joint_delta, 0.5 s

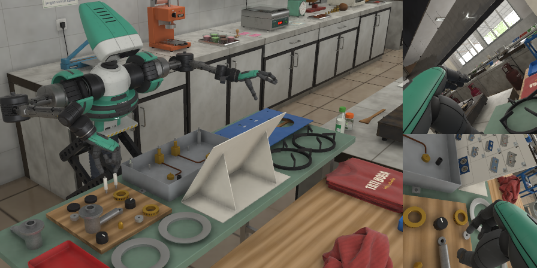R joints 130 75 -110 83 118 -71 -52, 549 -413 176, 8 -10 -99, 59 81 -4, 16, tips 15 25 124, 15 69 125, 6 44 74, -10 40 66, -21 39 60. L joints 120 101 -106 122 12 -49 78, 556 495 223, 64 30 -71, -64 -30 -71, 96, tips 15 12 123, 21 -106 124, 4 -106 125, -13 -107 122, -28 -104 102. Torso joints 189. Base. Camera 1637 -1221 872, -60 70 -40, 76 65 0

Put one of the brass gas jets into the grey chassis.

R486516498412584398385500t499500499i499500500m500500500r500500500l500500500 L499499498499497500503500i500500500m500500500 T501
